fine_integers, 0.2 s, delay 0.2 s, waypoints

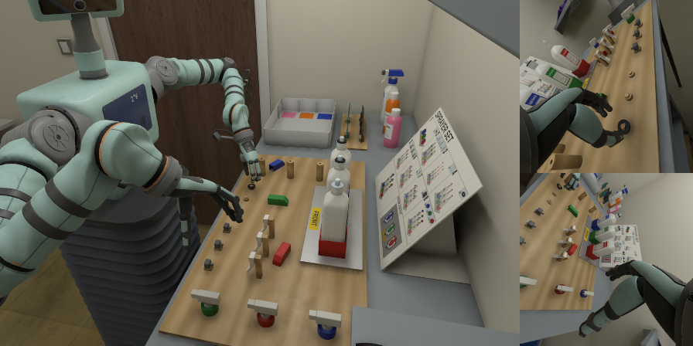R 430 -321 271, 28 -20 -94, 57 82 -1, 81, tips 13 -10 103, 20 89 104, 6 90 105. L 344 177 60, 0 0 -100, -71 71 0, 36, tips 13 -15 104, 20 -64 105, 6 -63 105. Base. Camera 635 -724 647, -24 82 -52, 97 24 -5
42963,-32114,27075,8433,26756,-1566,8060,1269,-1036,10330,1980,8893,10430,554,8960,10528,34445,17732,5984,-12006,29017,-18,3590,1276,-1499,10409,2036,-6370,10527,550,-6328,10481,0,0,0

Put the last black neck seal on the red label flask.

42986,-32139,27060,8435,26759,-1554,8060,1258,-1031,10331,1984,8898,10428,558,8962,10529,34445,17732,3984,-11996,29039,-41,3656,1284,-1482,10409,2034,-6358,10525,553,-6322,10485,26,-71,-5
